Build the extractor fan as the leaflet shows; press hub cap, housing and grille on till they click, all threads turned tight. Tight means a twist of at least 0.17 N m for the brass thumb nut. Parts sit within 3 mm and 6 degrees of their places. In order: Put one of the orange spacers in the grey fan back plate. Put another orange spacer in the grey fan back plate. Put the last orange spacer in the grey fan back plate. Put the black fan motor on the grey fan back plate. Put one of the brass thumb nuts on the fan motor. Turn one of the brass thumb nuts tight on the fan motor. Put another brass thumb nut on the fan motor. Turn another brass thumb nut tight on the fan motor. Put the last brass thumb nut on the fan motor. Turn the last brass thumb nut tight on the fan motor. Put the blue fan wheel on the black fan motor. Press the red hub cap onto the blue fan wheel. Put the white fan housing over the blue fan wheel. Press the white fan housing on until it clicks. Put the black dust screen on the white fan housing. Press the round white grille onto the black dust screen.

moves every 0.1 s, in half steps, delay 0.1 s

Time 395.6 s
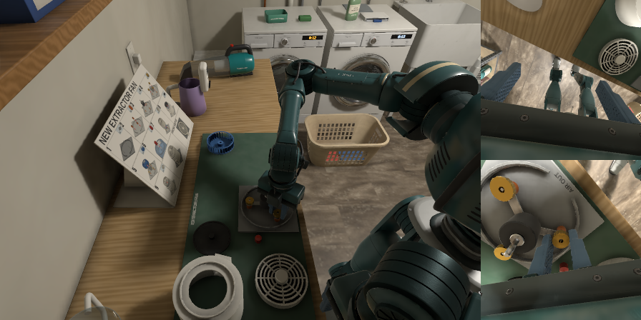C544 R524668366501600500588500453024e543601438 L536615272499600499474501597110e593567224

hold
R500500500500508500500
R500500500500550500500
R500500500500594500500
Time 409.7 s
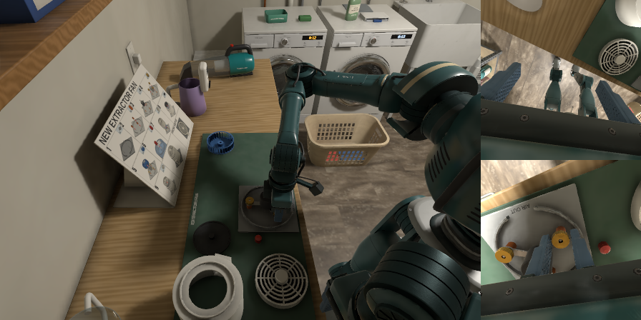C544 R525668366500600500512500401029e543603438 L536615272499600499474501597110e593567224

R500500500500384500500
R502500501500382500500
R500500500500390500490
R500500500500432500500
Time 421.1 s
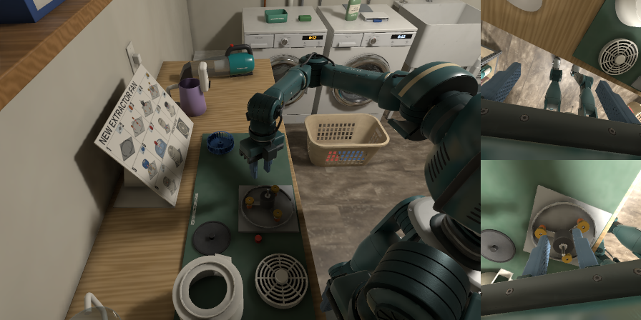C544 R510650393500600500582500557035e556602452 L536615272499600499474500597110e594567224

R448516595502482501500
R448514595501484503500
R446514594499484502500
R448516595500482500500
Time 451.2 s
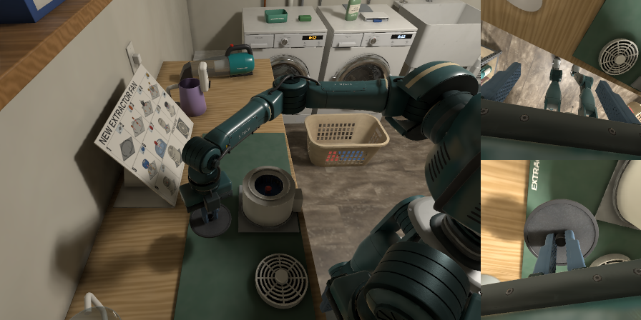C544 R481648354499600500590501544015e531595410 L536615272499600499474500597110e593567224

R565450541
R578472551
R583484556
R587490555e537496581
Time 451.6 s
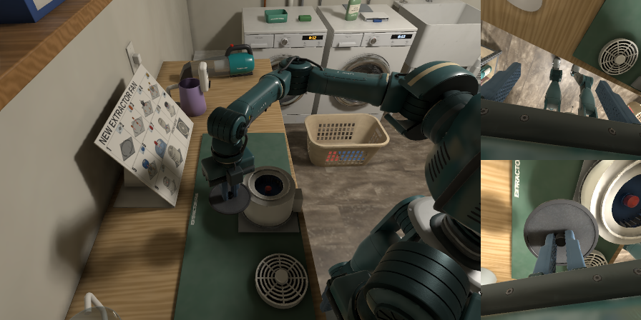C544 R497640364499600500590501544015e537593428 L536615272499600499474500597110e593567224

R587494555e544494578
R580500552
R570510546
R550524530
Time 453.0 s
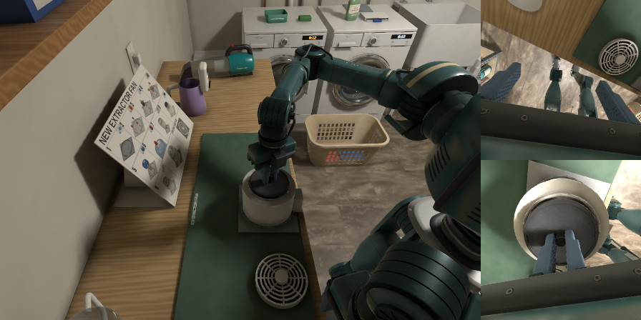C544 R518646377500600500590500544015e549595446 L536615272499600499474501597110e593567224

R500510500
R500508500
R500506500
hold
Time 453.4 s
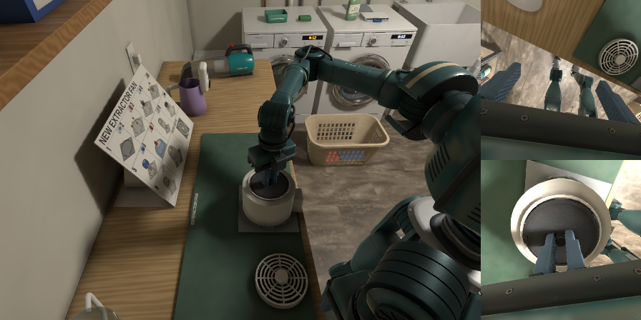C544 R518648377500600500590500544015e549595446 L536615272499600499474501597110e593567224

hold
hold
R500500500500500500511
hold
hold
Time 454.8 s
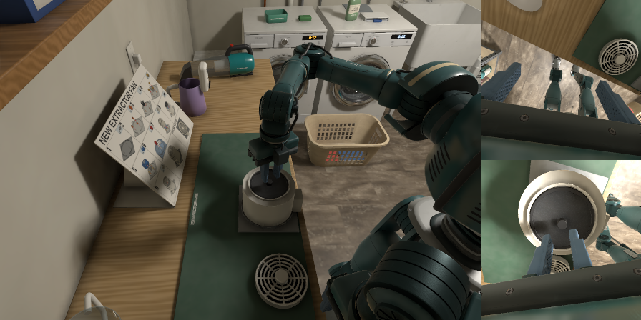C544 R519639371500600500590500544026e545593441 L536615272499600499474501597110e593567224

R509522404e451500422
R510526402
R510530402
R510532402
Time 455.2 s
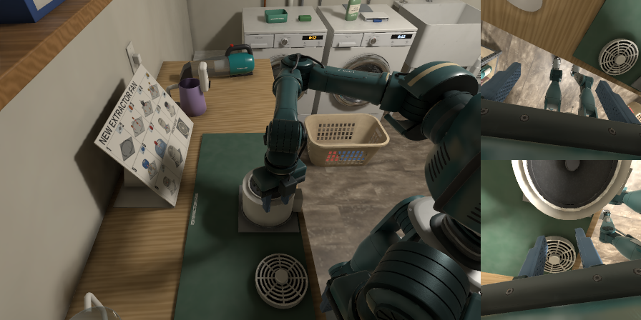C544 R521645349500600500590500544050e535594423 L536615272499600499474501597110e593567224

R510530402
R509532404
R509540414
R506548431
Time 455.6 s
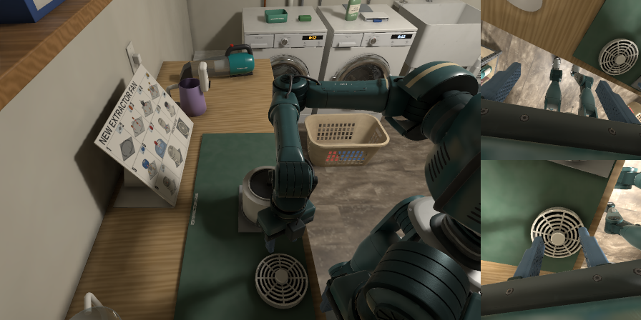C544 R523652328500600500590500544051e530598403 L536615272499600499474501597110e593567224

R504552456498500499500
R502552479
R501532494
R500510500
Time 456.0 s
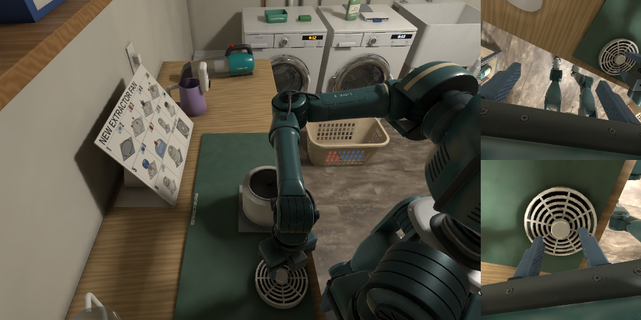C544 R523662322500600500590500544051e530603397 L536615272499600499474501597110e593567224

hold
hold
R500516500
R498534499
R500538500
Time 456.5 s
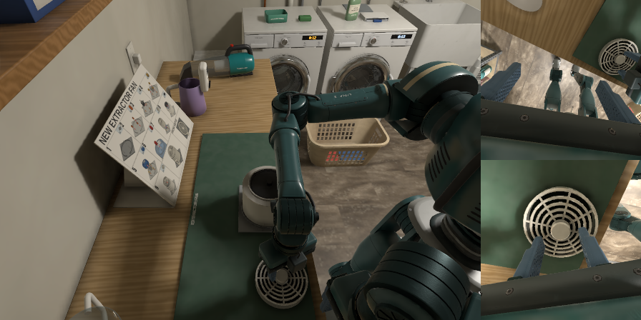C544 R523665322500600500590500544051e530605397 L536615272499600499474501597110e593567224

R500530500
R500516500
hold
hold
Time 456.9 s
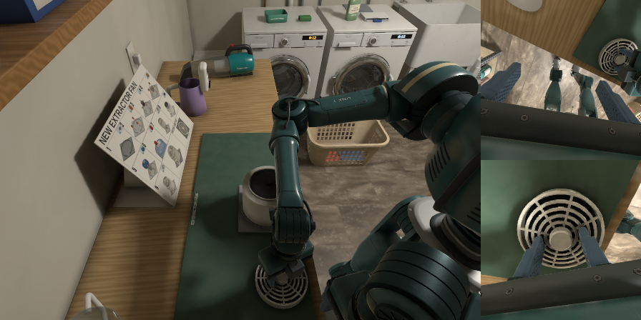C544 R523670322500600500590500544051e531607397 L536615272499600499474501597110e594567224

R500500500500500500473
hold
hold
hold
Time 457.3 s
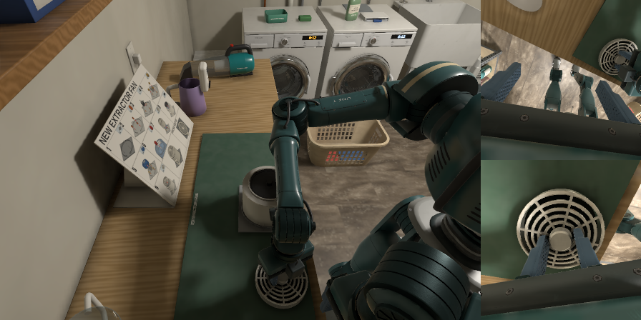C544 R523670322500600500590500544032e531607397 L536615272499600499474501597110e594567224

hold
hold
hold
R500500500500500500490
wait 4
R500476500
R500448500
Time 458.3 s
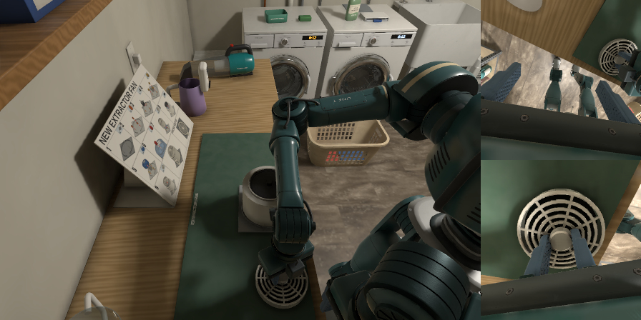C544 R523668322500600500590500544031e531606397 L536615272499600499474501597110e594567224

R500422500
R501408503
R500404511e496448509
R496410524e498446521
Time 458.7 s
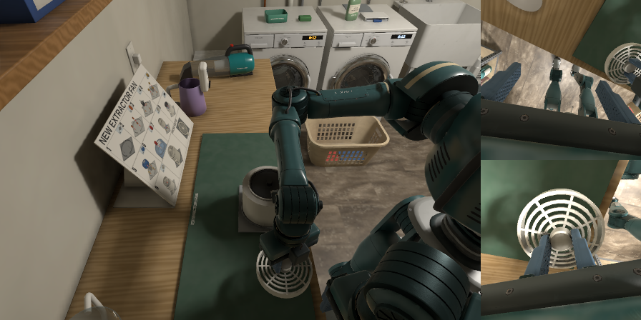C544 R523649323500600499590500544031e530597398 L536615272499600499474500597110e593567224

R494428550e502462540
R494448574
R491468590
R491482596
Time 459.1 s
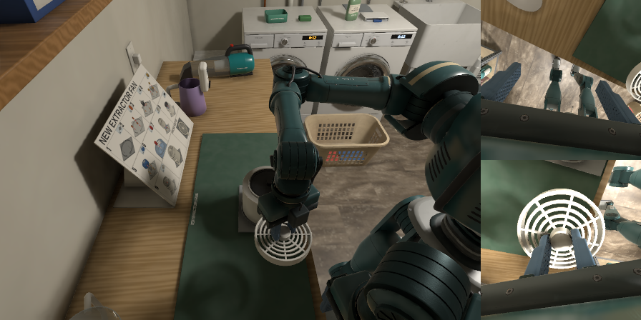C544 R522637338500600499590501544031e531591412 L536615272499600499474500597110e593567224

R491488596
R491488596502500501500
R490488598
R491490596
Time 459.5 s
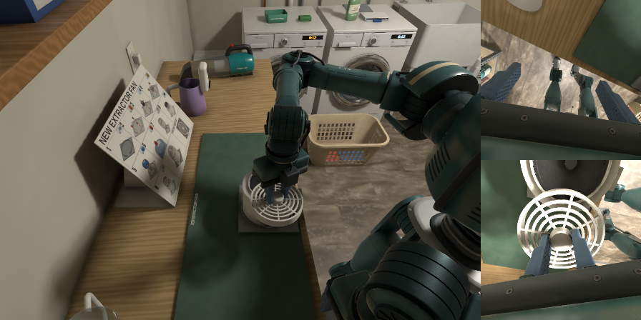C544 R520634359500600499590501544031e539591432 L536615272499600499474500597110e594567224

R490496587
R491506575
R495520552
R498530530
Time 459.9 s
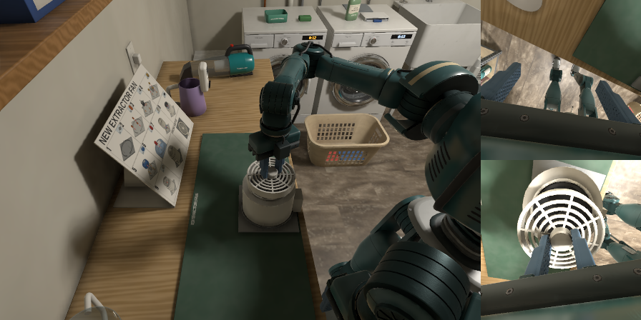C544 R518636376500600499590500544031e547592444 L536615272499600499474500597110e594567224

R499522513
hold
hold
hold
R498502499
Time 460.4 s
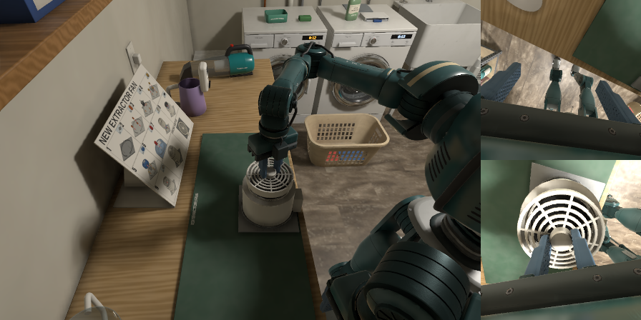C544 R518638377500600500590500544031e548593446 L536615272499600499474500597110e594567224

R498506499
R501510498
R501510498
R500510500
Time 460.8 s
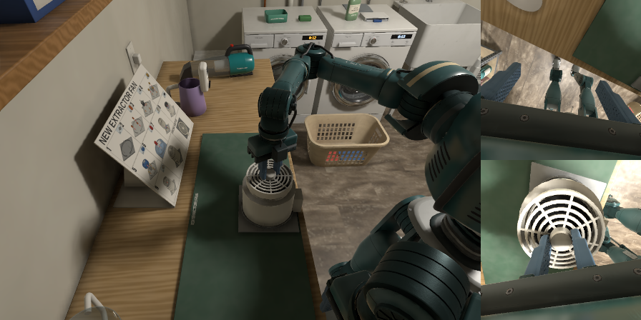C544 R518640377500600500590500544031e548594446 L536615272499600499474501597110e593567224

R500510500
R500510500
R500510500
R500508500
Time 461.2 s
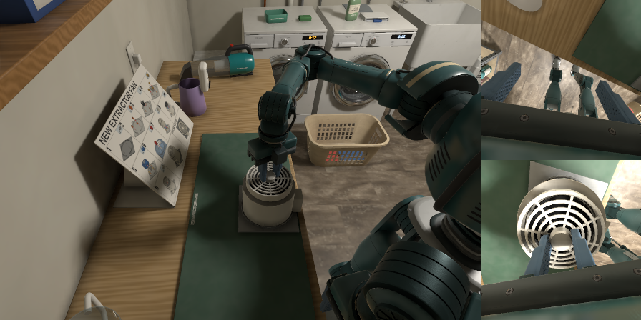C544 R518642377500600500590500544031e548595446 L536615272499600499474501597110e593567224

hold
R500502500
hold
hold
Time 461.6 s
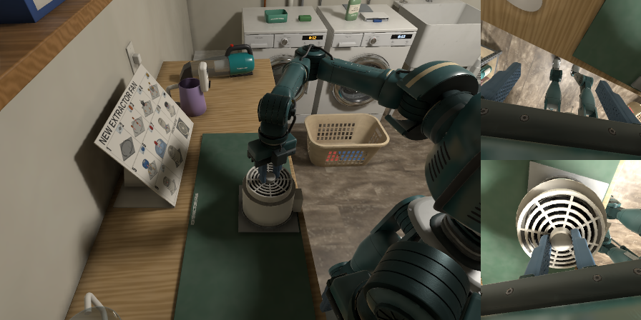C544 R518643377500600500590500544031e549595446 L536615272499600499474501597110e593567224

R500504500
R500510500
R500514500
R500518500
R500524500
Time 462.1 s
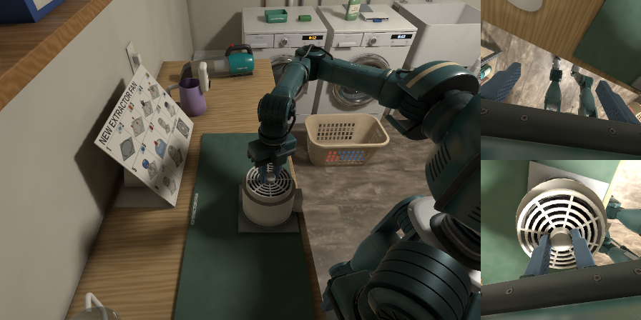C544 R518643377500600500590500544031e549595446 L536615272499600499474500597110e593567224

R500528500
hold
R500524500
R500516500
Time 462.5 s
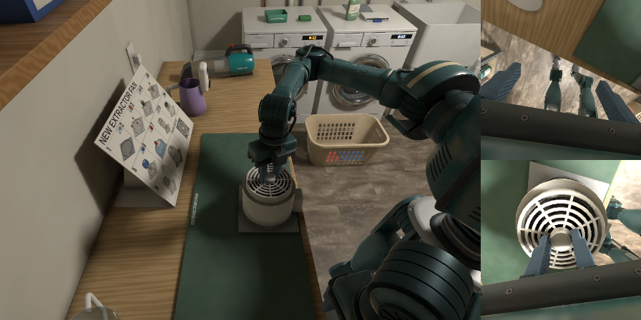C544 R518644377499600500590501544031e549595446 L536615272499600499474500597110e593567224

R500508500
R500500500
R500496500e498490499
R501494498
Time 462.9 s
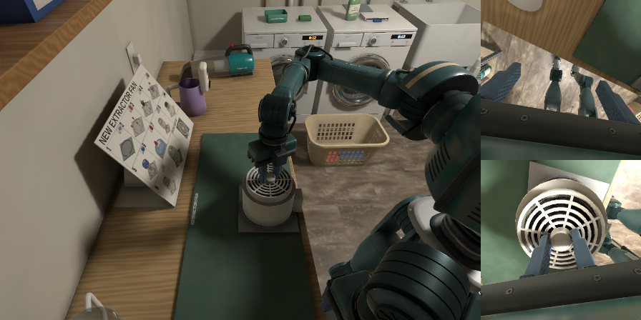C544 R518644377499600500590501544031e549594446 L536615272499600499474501597110e594567224

hold
hold
hold
R500496500
R500498500500500500512
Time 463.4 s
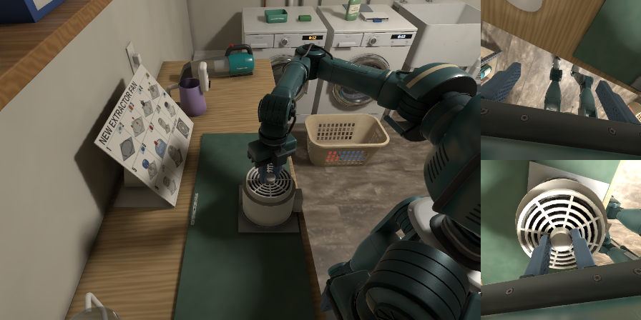C544 R518644377500600500590500544031e549594446 L536615272499600499474501597110e594567225

hold
hold
hold
hold
hold
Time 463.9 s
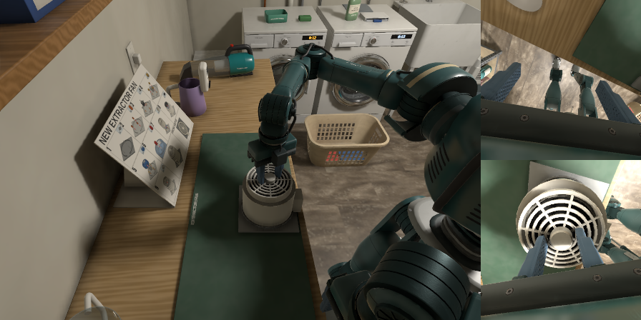C544 R518643377500600500590500544043e549594446 L536615272499600499474501597110e593567225

hold
R502474501
R506446501500500500538
R529432499
R552430501
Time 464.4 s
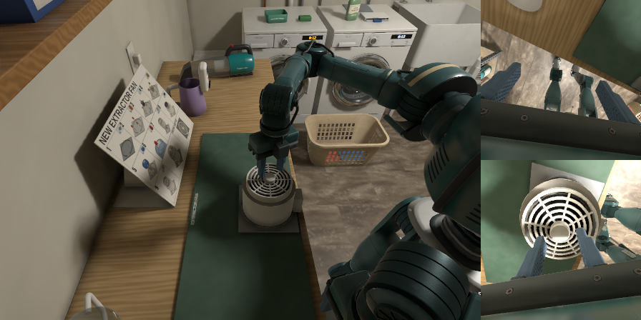C544 R521634377499600499590501544054e549591446 L536615272499600499474501597110e594568225

R567434501
R574442501501500498500
R562454503
R543468501
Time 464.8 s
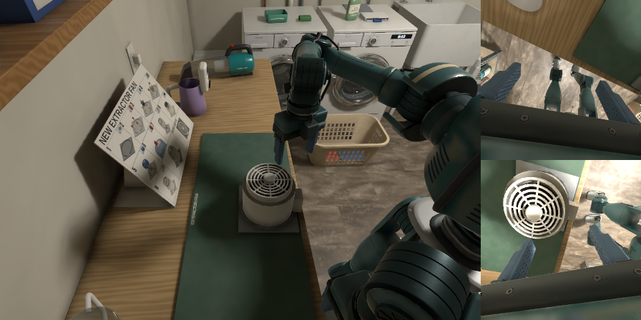C544 R535620377500600500590501544081e551586448 L536615272499600499474500597110e594568225

R524484500
hold
hold
hold
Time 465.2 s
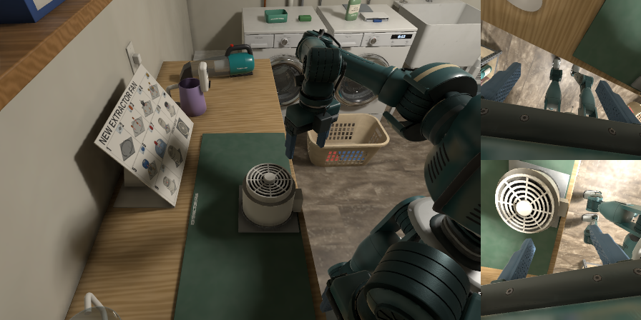C544 R538618377500600500590500544081e551585448 L536615272499600499474501597110e594568225

hold
hold
hold
hold
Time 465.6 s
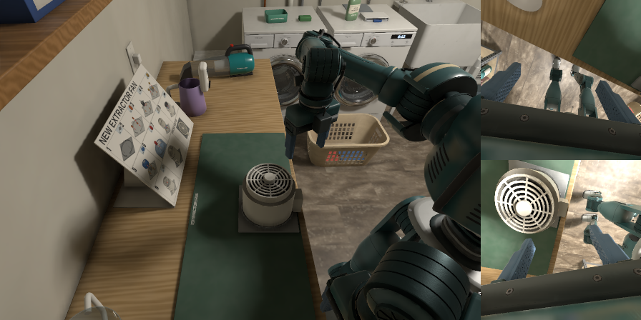C544 R538618377500600500590500544081e551585448 L536615272499600499474501597110e594567225

hold
hold
hold
hold
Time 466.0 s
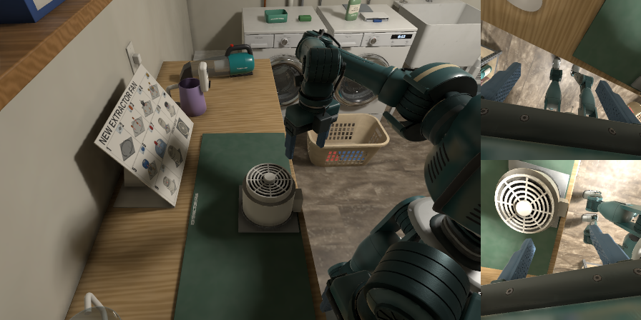C544 R538618377500600500590500544081e551585448 L536615272499600499474501597110e594567225

done
